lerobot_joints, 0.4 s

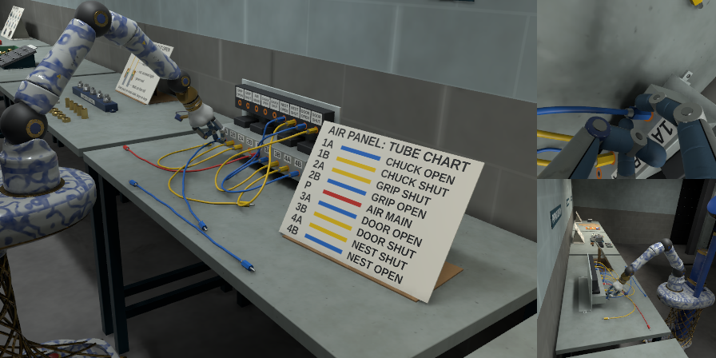R joints -16 37 -9 97 0 16 11, 673 76 71, 52 -1 -86, 86 -1 52, 30, tips 0 28 103, 17 10 146, -18 10 146. Torso joints 522. Base. Camera -236 -1452 609, 56 75 -36, 81 -59 2
{"j1.pos": -15.8, "j2.pos": 36.6, "j3.pos": -9.1, "j4.pos": 97.1, "j5.pos": -0.4, "j6.pos": 15.9, "j7.pos": 10.8, "grip.pos": 21, "thumb_x.pos": 0.0, "thumb_y.pos": 28.4, "thumb_z.pos": 102.7, "index_x.pos": 17.5, "index_y.pos": 9.6, "index_z.pos": 146.2, "middle_x.pos": -17.7, "middle_y.pos": 9.6, "middle_z.pos": 146.2, "t1.pos": 522.0, "forward.pos": 0.0, "left.pos": 0.0, "turn_left.pos": 0.0}

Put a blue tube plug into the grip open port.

{"j1.pos": -15.8, "j2.pos": 36.7, "j3.pos": -9.1, "j4.pos": 97.1, "j5.pos": -0.3, "j6.pos": 15.8, "j7.pos": 10.8, "grip.pos": 20, "thumb_x.pos": 0.0, "thumb_y.pos": 28.3, "thumb_z.pos": 102.3, "index_x.pos": 16.8, "index_y.pos": 9.6, "index_z.pos": 146.1, "middle_x.pos": -17.1, "middle_y.pos": 9.5, "middle_z.pos": 146.3, "t1.pos": 533.2, "forward.pos": 0.1, "left.pos": 0.0, "turn_left.pos": 0.0}
